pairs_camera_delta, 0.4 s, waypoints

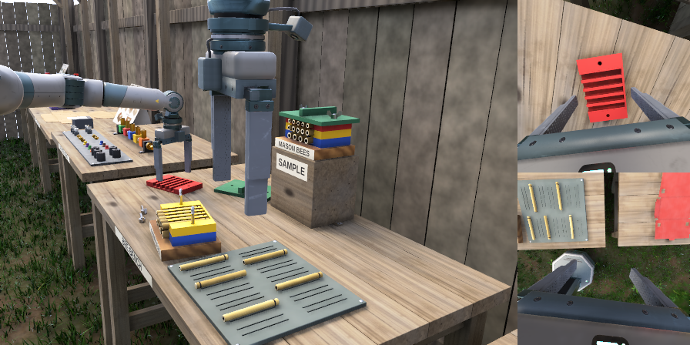R -28 18 565, -2 96 27, 35 26 -90, 128. L -307 2 1612, -2 96 27, 59 -21 78, 128. Base. Camera 495, 2 -96 -28

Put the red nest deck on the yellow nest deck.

R: position x=+1 y=+1 z=-1 rotation rx=+0.1 ry=+0.0 rz=+0.0 | L: position x=-2 y=+36 z=+12
